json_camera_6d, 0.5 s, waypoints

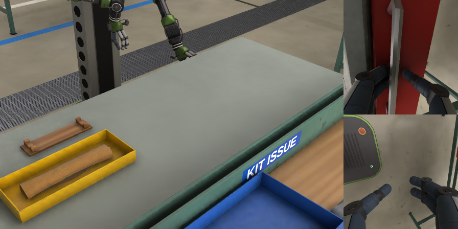R -272 -364 2281, 24 93 28, 65 6 -75, 33, tips 0 -26 145, 12 24 146, -12 24 146. L 129 -252 2235, 64 67 -38, -25 65 72, 3, tips 0 11 145, 12 -9 146, -12 -10 146. Base. Camera 1724, 2 -84 -54
{"right": {"position": [-0.272, -0.364, 2.281], "rotation": [0.718, -0.363, 0.594, 0.653, 0.059, -0.755], "gripper": 0.033, "thumb": [0.000, -0.026, 0.145], "index": [0.012, 0.024, 0.146], "middle": [-0.012, 0.024, 0.146]}, "left": {"position": [0.129, -0.252, 2.235], "rotation": [-0.726, 0.370, -0.580, -0.245, 0.648, 0.721], "gripper": 0.003, "thumb": [0.000, 0.011, 0.145], "index": [0.012, -0.009, 0.146], "middle": [-0.012, -0.010, 0.146]}, "base": [0.000, 0.000, 0.000]}

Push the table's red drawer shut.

{"right": {"position": [-0.272, -0.364, 2.281], "rotation": [0.718, -0.363, 0.594, 0.653, 0.058, -0.755], "gripper": 0.033, "thumb": [0.000, -0.026, 0.145], "index": [0.012, 0.024, 0.146], "middle": [-0.012, 0.025, 0.147]}, "left": {"position": [0.140, -0.245, 2.224], "rotation": [-0.726, 0.370, -0.580, -0.246, 0.648, 0.721], "gripper": 0.006, "thumb": [0.000, 0.011, 0.145], "index": [0.012, -0.012, 0.147], "middle": [-0.012, -0.014, 0.148]}, "base": [0.001, 0.000, 0.000]}
